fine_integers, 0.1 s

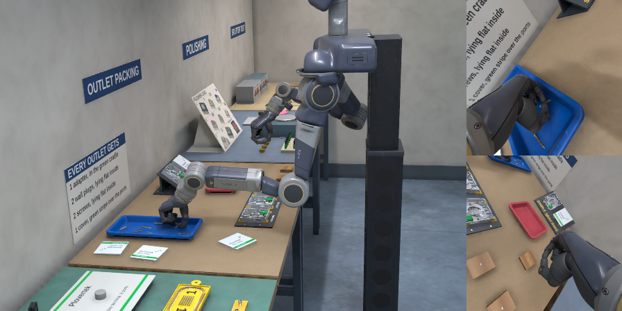R 346 -397 126, 1 0 -100, 87 49 0, 0, tips 17 40 106, 19 51 107, 6 43 69, -10 41 61, -21 40 55. L 546 186 -1, 0 0 -100, -89 46 0, 0, tips 18 -37 106, 20 -53 107, 7 -44 68, -9 -40 60, -21 -40 54. Base. Camera -10 1887 756, 20 -94 -28, -98 -19 -4
34630,-39680,12644,15892,27024,-7,0,1747,3995,10631,1924,5129,10720,640,4321,6851,-957,4139,6093,-2119,4044,5486,54570,18574,-141,-16306,26839,-22,0,1771,-3706,10574,1951,-5313,10741,670,-4367,6754,-942,-3999,5996,-2102,-3954,5444,0,0,0

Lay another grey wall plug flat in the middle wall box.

34645,-39660,12649,15895,27029,-5,0,1810,4239,10559,1928,4987,10624,634,4331,6855,-965,4155,6084,-2082,4044,5471,54458,18515,404,-16303,26856,13,51,1825,-3956,10446,1986,-5064,10591,670,-4417,6548,-995,-4053,5833,-2092,-4021,5270,2,-9,-2
